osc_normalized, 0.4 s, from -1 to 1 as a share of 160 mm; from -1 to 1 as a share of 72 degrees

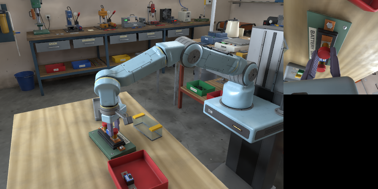R 755 50 930, 0 0 -100, 81 58 0, 28. Base. Camera 945 729 1399, -38 -82 -42, -90 43 -2

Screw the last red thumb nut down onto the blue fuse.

[0.011, -0.071, -0.001, -0.003, 0.008, -0.669, 1.00, 0.000, 0.000, 0.000]
